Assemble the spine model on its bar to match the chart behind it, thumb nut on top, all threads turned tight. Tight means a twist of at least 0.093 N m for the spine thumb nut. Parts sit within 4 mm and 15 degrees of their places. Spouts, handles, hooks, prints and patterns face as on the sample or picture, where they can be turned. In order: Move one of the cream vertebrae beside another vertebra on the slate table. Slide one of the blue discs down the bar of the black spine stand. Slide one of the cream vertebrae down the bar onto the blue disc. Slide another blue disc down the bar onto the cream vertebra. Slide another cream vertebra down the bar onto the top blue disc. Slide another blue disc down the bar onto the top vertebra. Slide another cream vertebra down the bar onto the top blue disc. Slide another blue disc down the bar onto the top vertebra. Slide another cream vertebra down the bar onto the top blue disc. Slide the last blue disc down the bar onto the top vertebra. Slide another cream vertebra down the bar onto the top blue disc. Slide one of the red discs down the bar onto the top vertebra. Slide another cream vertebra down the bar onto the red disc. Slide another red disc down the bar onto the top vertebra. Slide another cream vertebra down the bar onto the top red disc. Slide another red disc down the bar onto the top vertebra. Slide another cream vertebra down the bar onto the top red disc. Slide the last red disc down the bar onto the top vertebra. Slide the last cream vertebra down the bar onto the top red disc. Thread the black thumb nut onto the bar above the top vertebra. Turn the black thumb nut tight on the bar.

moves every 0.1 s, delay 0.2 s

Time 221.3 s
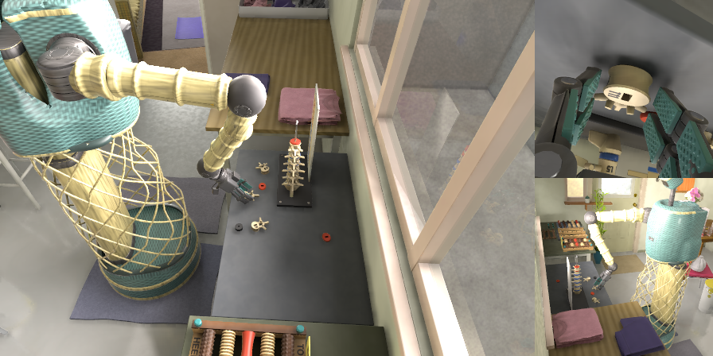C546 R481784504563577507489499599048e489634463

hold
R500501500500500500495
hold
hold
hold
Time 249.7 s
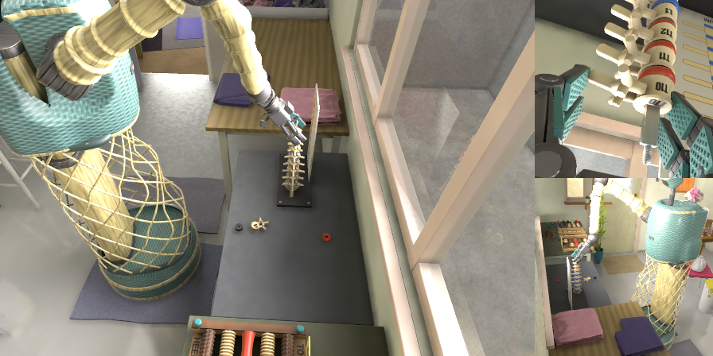C546 R533704508564577497505500600076e467556456

hold
R500501501
hold
R498497501
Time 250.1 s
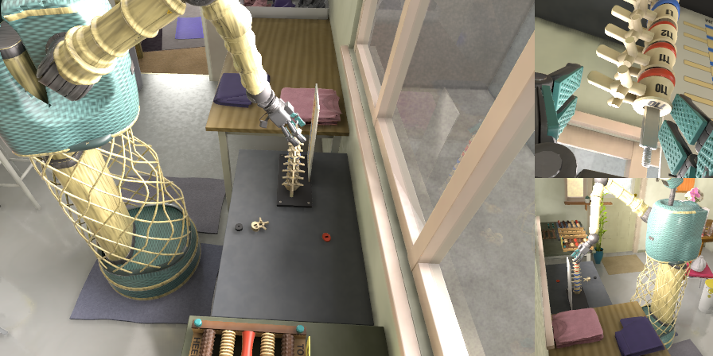C546 R533704508564577496505501600092e467557457

R490488501
R482478501e485481492
R477472501e480476492
R477471500
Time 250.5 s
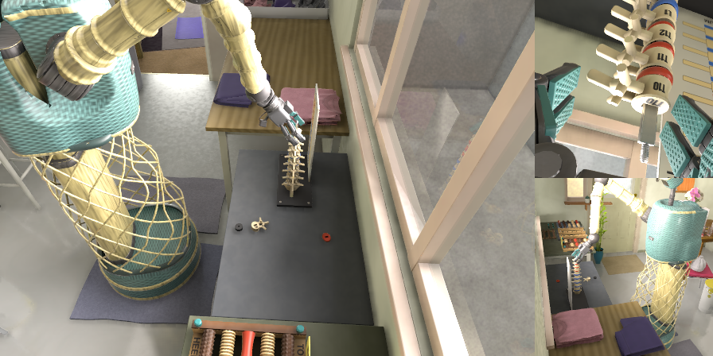C546 R532702509564577496505501600091e466555457

R485475496
R495480489500500500471
R505486475500499500500
R511491461500498501500
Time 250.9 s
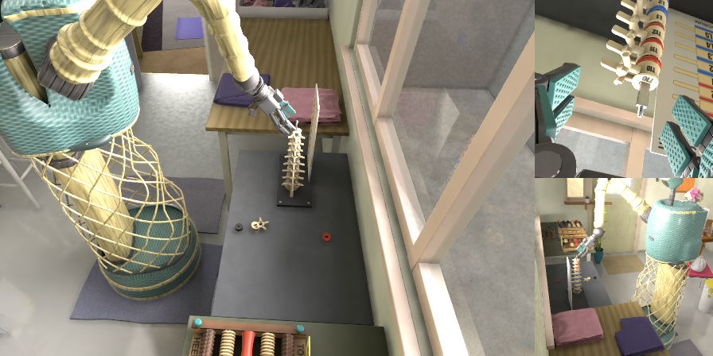C546 R523690508564577496505501600091e457545454

R512501453501498501500e489505459
R510512452500497500500e494516452
R508526455500496500500
R507534460500496500500
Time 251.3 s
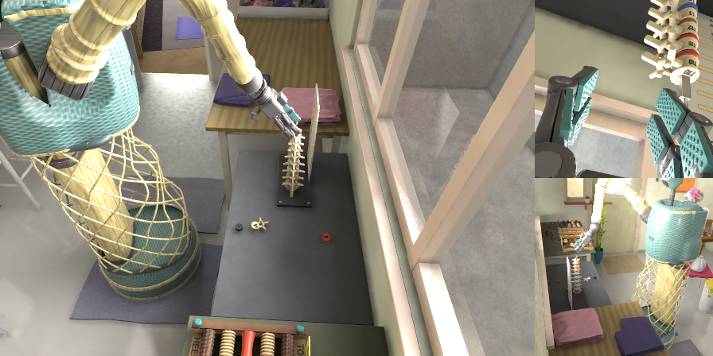C546 R526687494564577498502500600062e451542441

R507540466500497500500
R508544472500497499500e511545464
R510547477500496499500e512548467
R512548479500496500500e513548474
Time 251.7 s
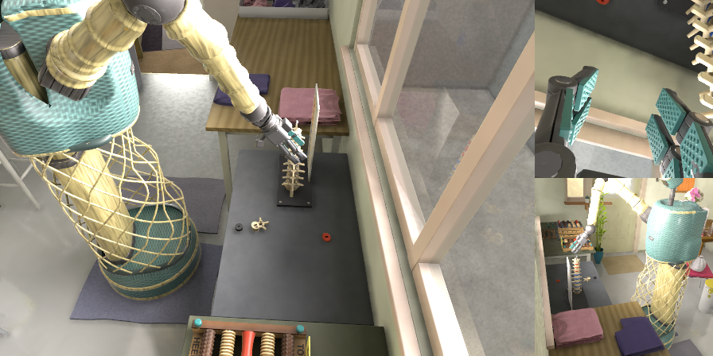C546 R530698478564577502497500600062e453556423

R515548482500496500500e513547480
R517548485500496500500e513548484
R518547486500496500500
R520547487501496499500
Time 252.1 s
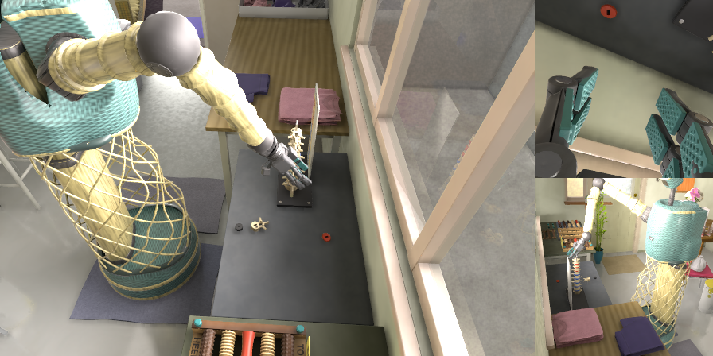C546 R535721466563577506491500600062e458576412

R521547487501496499500
R521547487500496500500
R521546488500496500500
R521546488501496499500
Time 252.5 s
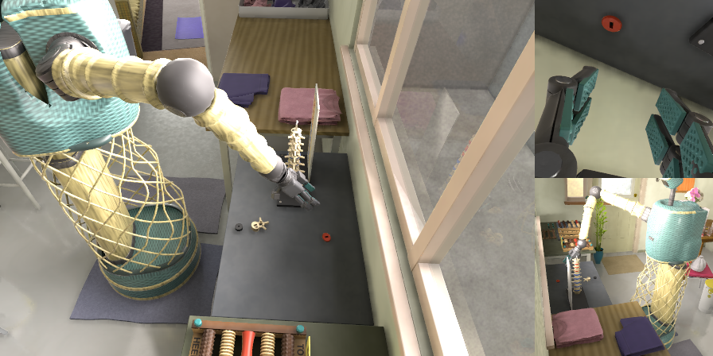C546 R544742460563577510485499599062e464597408

R519545486501497499500e501551491
R517542486501497500500e500546494
R513534489e500537497
R509523493
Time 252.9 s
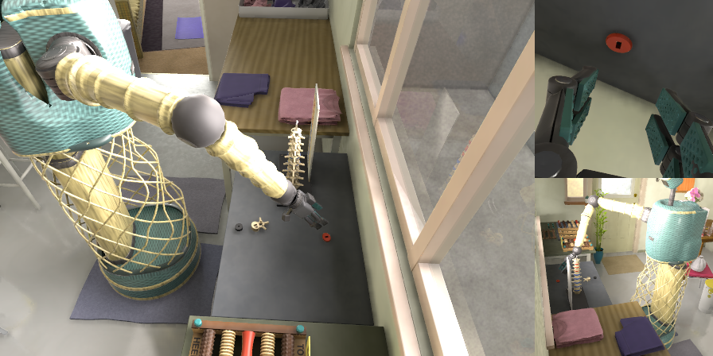C546 R553763454562577514480499598062e467617406

R505510497500500499500
hold
hold
R500499502
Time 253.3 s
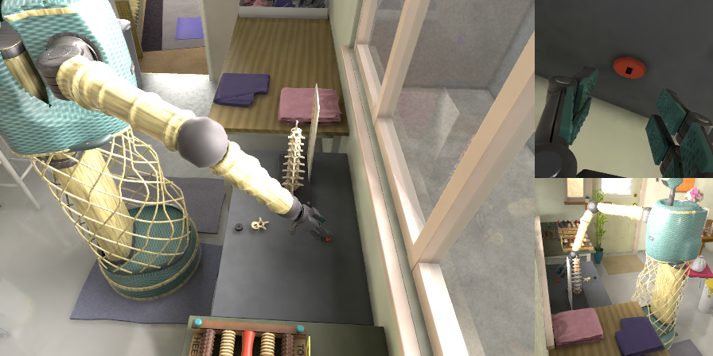C546 R557774449562577515478499598062e467629406

hold
hold
hold
R500499502
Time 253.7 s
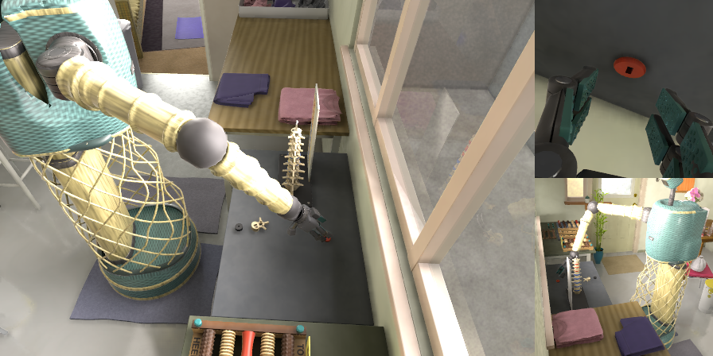C546 R557774450562577515478499598062e467629406

hold
R500499501
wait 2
R506507502
R513515503
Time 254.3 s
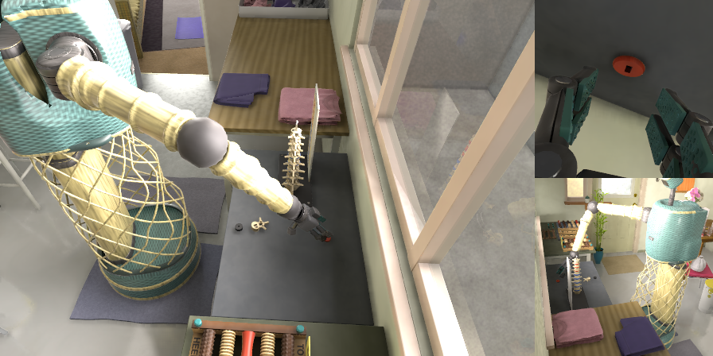C546 R557774450562577515478499598062e467629406

R515520504
R515518504
R512514504
R508509503
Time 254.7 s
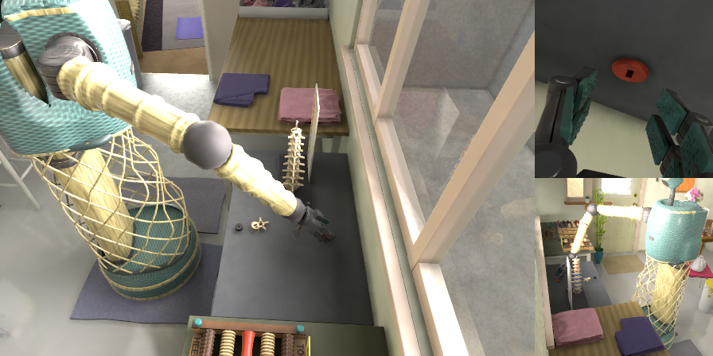C546 R561778451562577515478499598062e469634410

R503505502
R501501501
hold
R500499500500500500474
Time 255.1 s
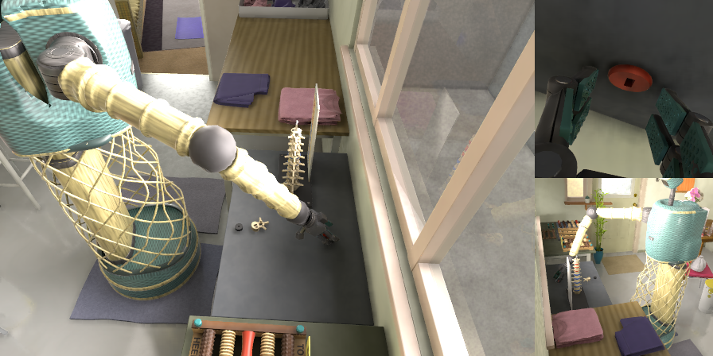C546 R566784452562577515478499598062e471640413

hold
R500500501
hold
hold
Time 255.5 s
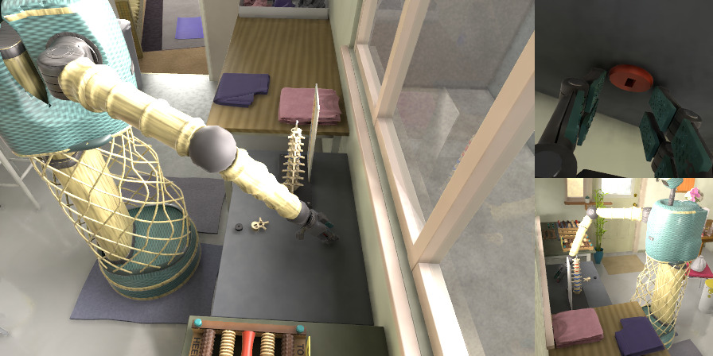C546 R566784452562577515478499598041e471640413

R500500500500500500495
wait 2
R499487501
R498472502500502500500
R497458503500507500500e505456504
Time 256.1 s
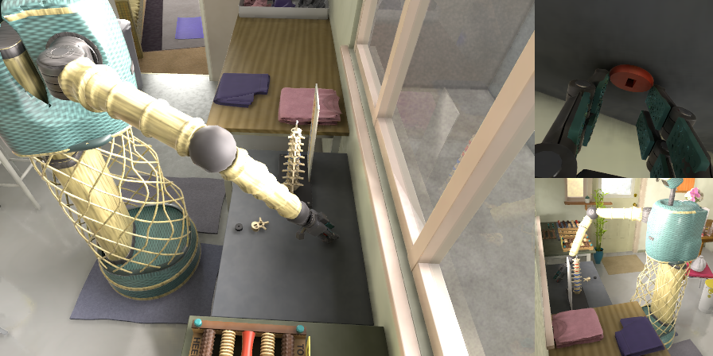C546 R566784452562577515478499598041e471640413

R495451505500512500500
R493451506499516500500
R493454505499518500500
R493457506499520501500e508450528
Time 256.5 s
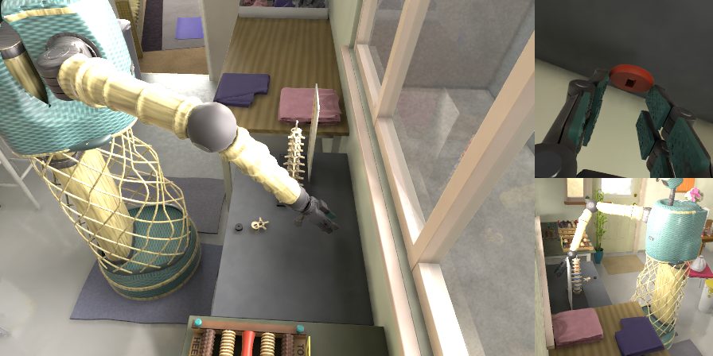C546 R564766453564576508490498599041e472624414

R492456507499520501500e506453528
R491457509499520500500e505454531
R491457510499520500500e503457531
R490457512499521500500
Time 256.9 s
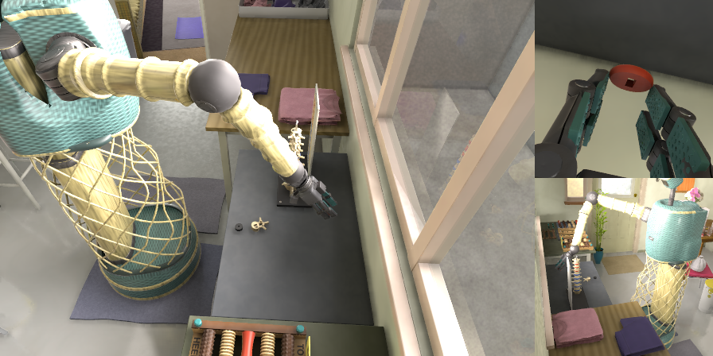C546 R561748456563577489518499598041e475603424

R489458512499521501500
R489458513500520501500
R489459515500520500500e496467525
R488459517499520500500e496471523
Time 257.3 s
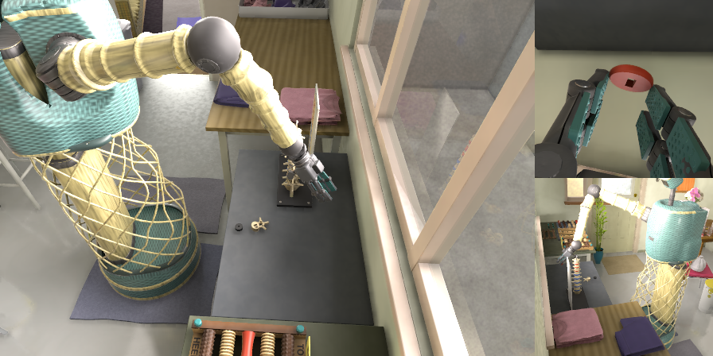C546 R556730460557577471546499589041e475585436

R488460518499520500500
R488461520500520501500
R487462522500520501500
R487463523500521500500
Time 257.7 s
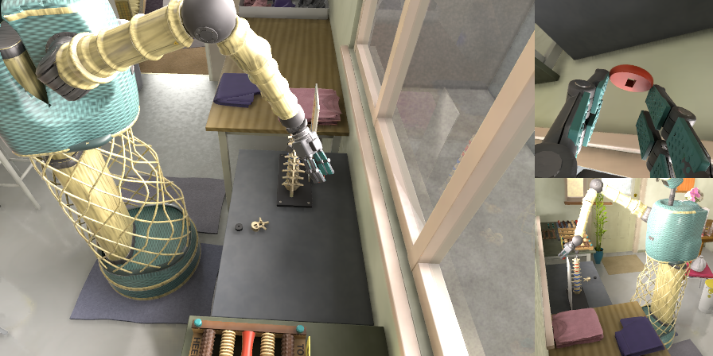C546 R551713467547577456570499572041e473572445

R486464525499521500500
R486466527499520501500
R487468529500520501500
R486471531500520500500
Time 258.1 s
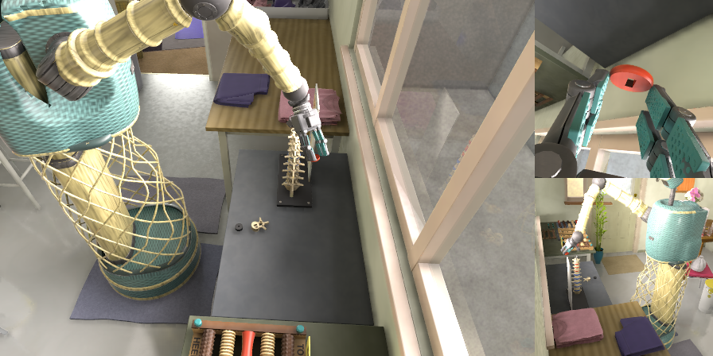C546 R545697477531577444588499548041e471563454

R485473534500520500500
R485476537500520500500
R485480539500520501500
R485485542500518501500
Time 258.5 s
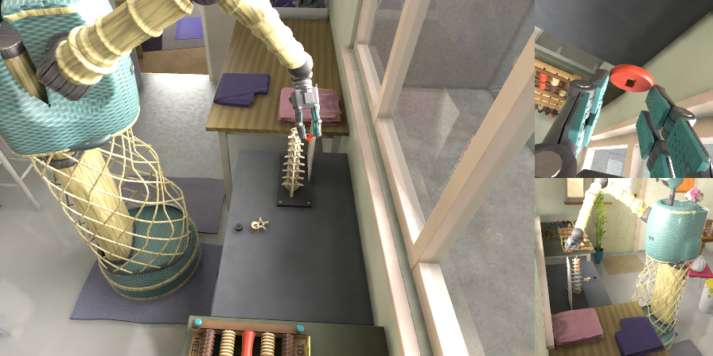C546 R540686488516577438597499524041e470559463

R486489543500514500500
R488494538500509500500
R490497529
R494499515500502500500
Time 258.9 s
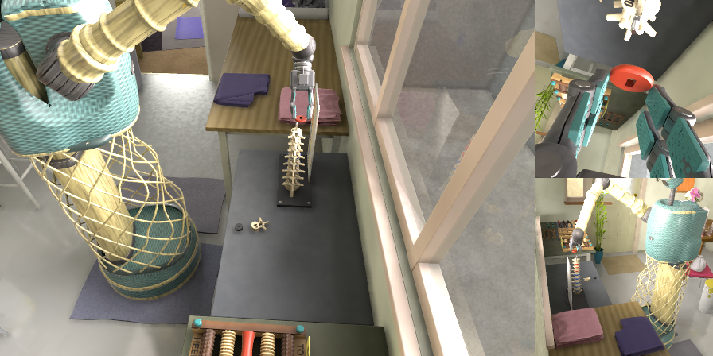C546 R533679507499577436600499497041e471558475

R498500504
hold
hold
hold
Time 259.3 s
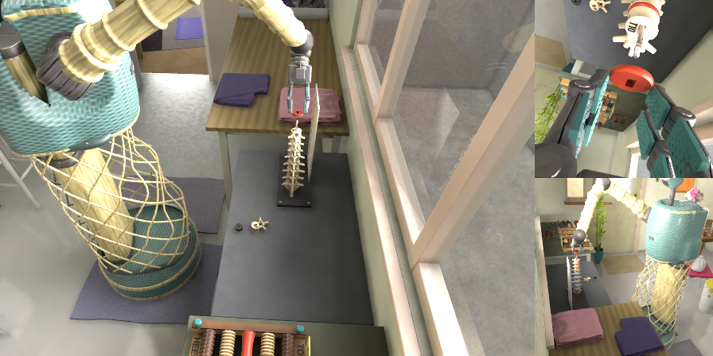C546 R531679513497577436600500494041e472559480

hold
hold
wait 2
R500509499
R500518499
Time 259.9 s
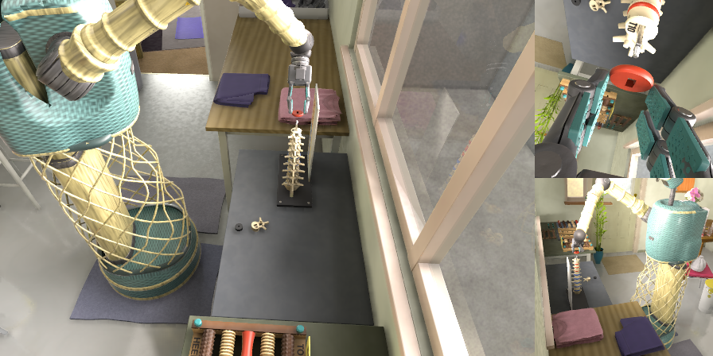C546 R531679512497577436600500494041e472559480

R500520499
R500515500
R499513501
R499513501
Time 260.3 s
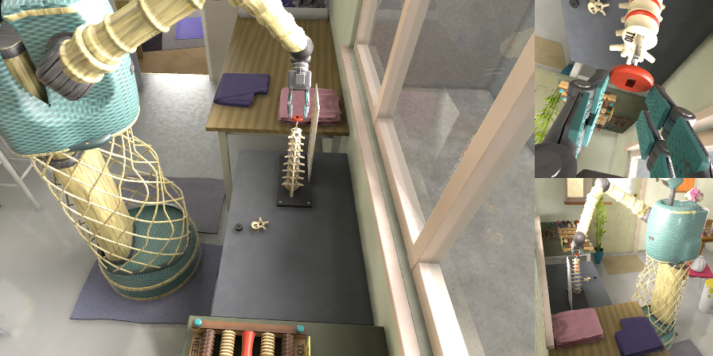C546 R531684512497577436600500494041e474562480

R500518500
R500521500
R500518500
R500512500
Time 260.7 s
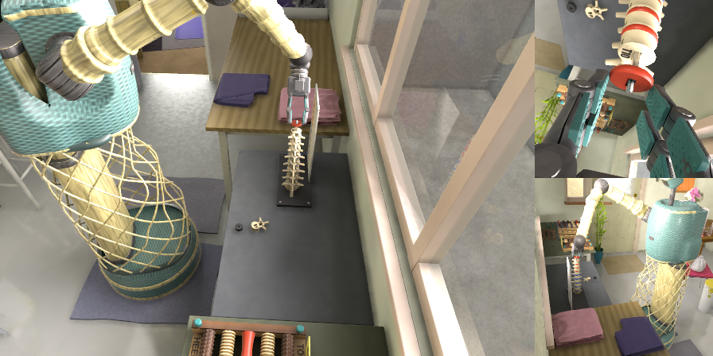C546 R531691512497577436600500494041e476566482

R499505500
hold
hold
R500501500
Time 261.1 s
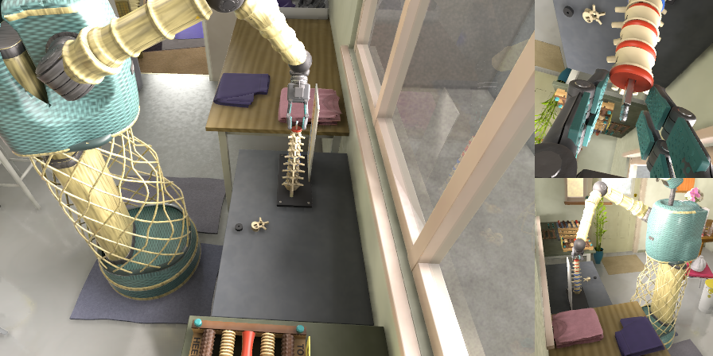C546 R531697512497577436600500494041e478570482

R500501500500500500515
hold
hold
hold
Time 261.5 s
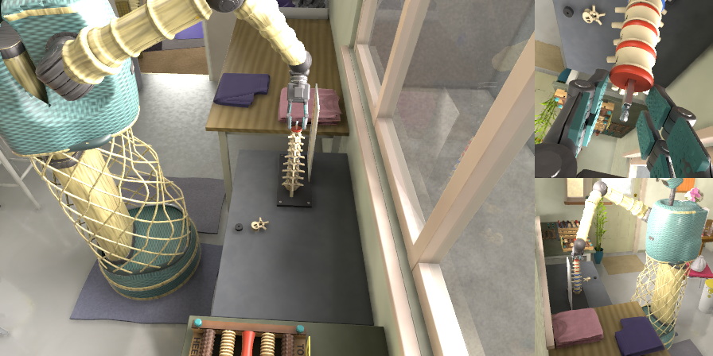C546 R531697512497577436600499494044e477570482

R500497502
R500488510
R501478518e494489511
R501470525
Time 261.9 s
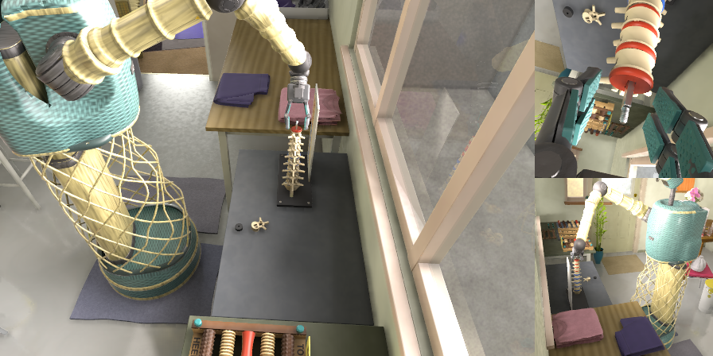C546 R531697512497577436600500494056e477570483

R499468526
R495469517
R491473504500498501500
R485474489500494501500
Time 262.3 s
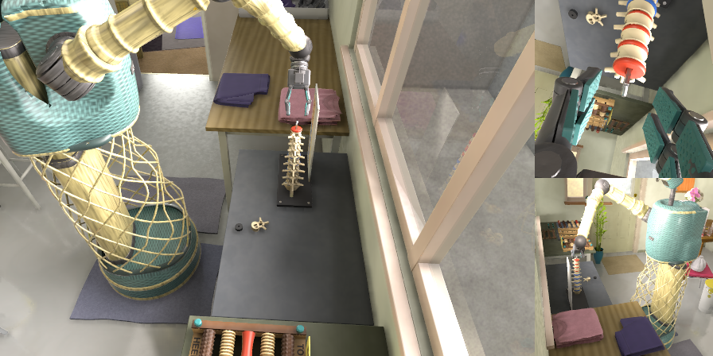C546 R532685522497577436600499494056e474564487

R479474477500491500500
R477479469500487500500
R478486465500483500500
R481495462500482500500
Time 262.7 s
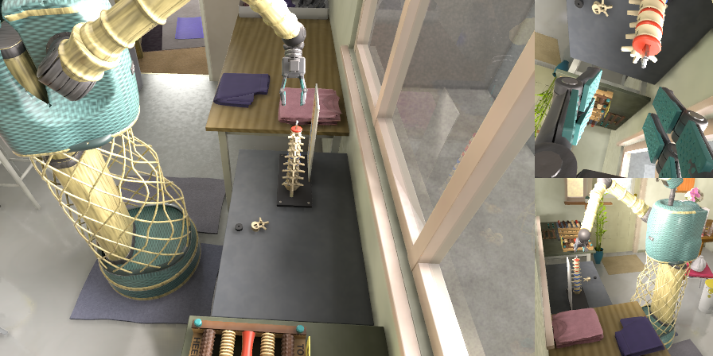C546 R526674518502577436600500503056e468554481

R483501461500482501500
R487510462499482501500
R491518464499482500500
R495527469500482500500
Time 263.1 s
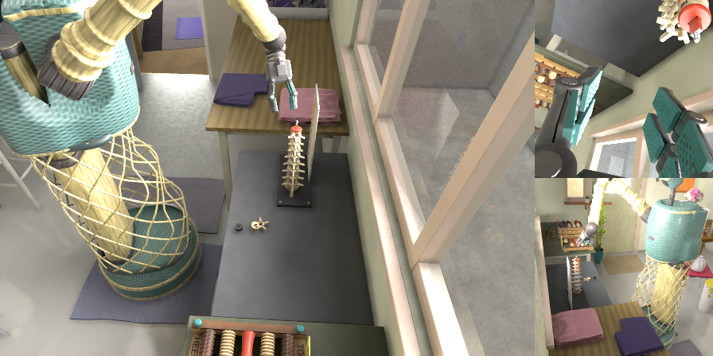C546 R517671502519577439596500529056e459544464

R497532473500481500500
R499537477500481500500
R500539481500482500500
R500540484500482500500
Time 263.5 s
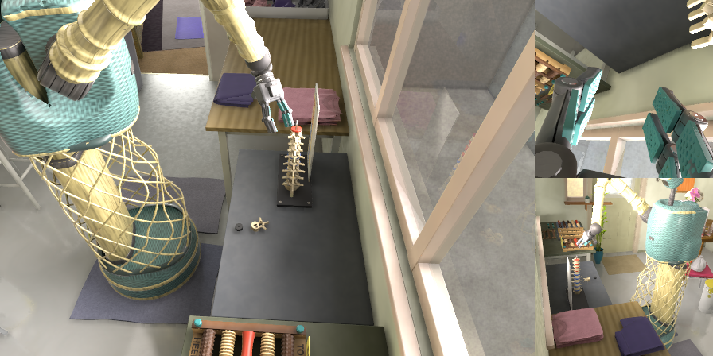C546 R515680490533577445586500551056e457545452

R500541486500481500500
R499541488500481500500
R497542488500481500500e512529480
R496542489500481500500e512533477
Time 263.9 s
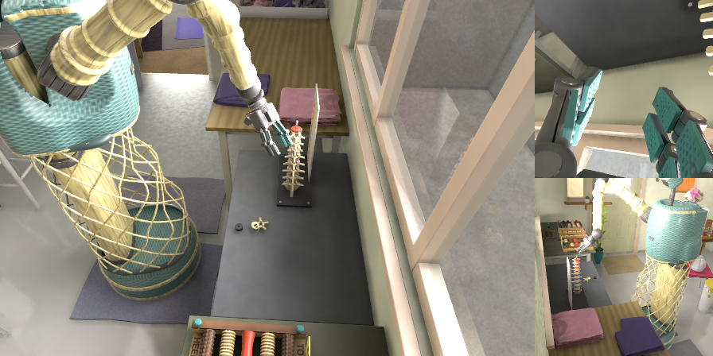C546 R514697481547577456568500573056e462553445

R495542490500481500500e510534474
R494542490501481500500
R492541490501482500500
R490541490500482499500
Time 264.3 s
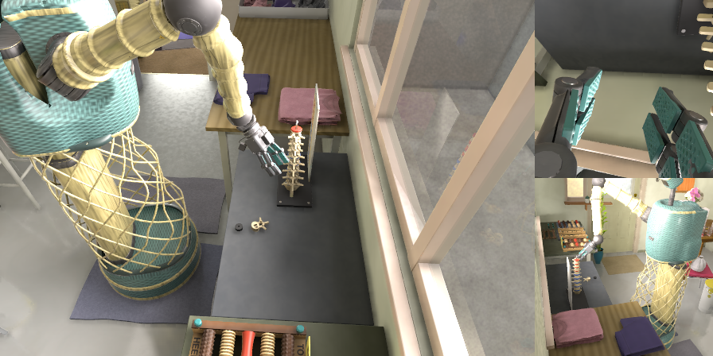C546 R513717476558577473542500591056e467567437

R488541490500481499500e503539470
R486540490500481500500e499539468
R485539490500481500500
R483539489501481500500
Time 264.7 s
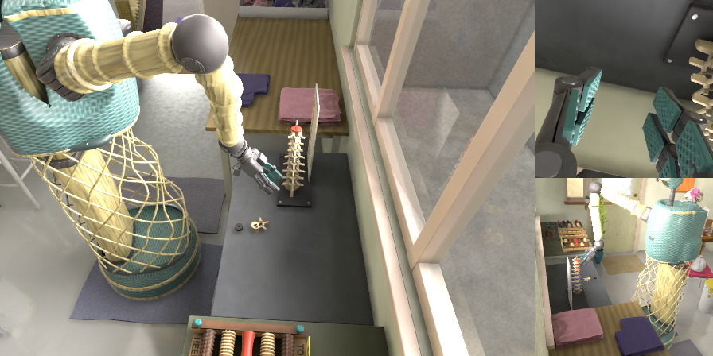C546 R509736472563577491515500599056e470583425

R481538490501481500500
R478538489500481500500
R476537488500482500500
R474536487500484500500e486536470
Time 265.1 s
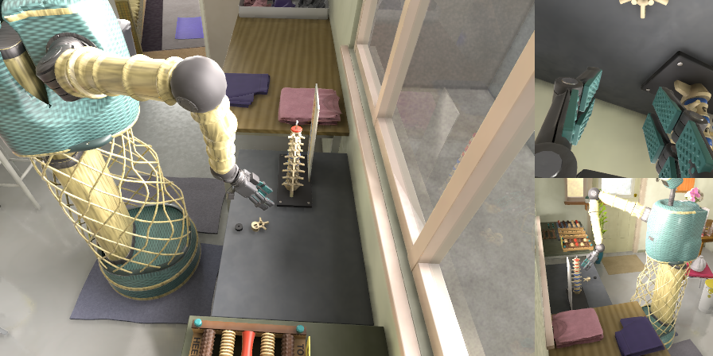C546 R501752468563577509487499599056e468598413

R472535487501488500500e486536473
R476529489501493500500e490528481
R483519492500496500500
R492509496
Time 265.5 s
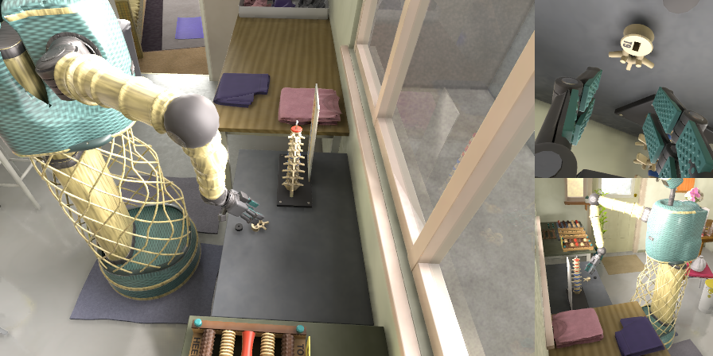C546 R490768462559577524464499593056e463613402

R497503499
hold
R500499501
R501500501
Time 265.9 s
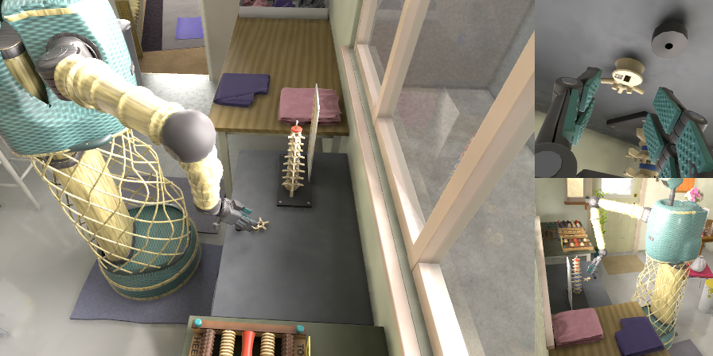C546 R485774460558577526461499592056e462619399

R506507503
R512515506
R514519507
R514518507
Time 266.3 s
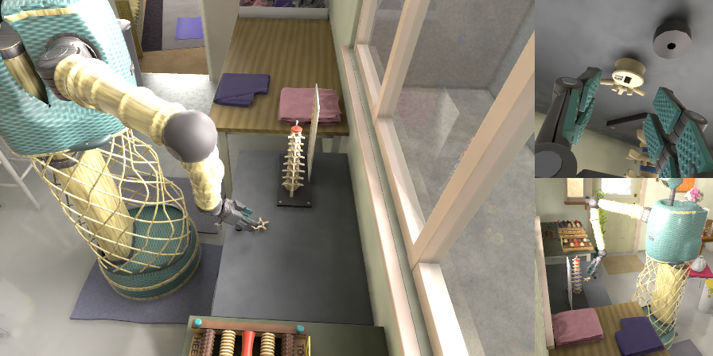C546 R487776461559577526461499592056e463620400

R511514505
R508510504500501500476
R504506503
hold
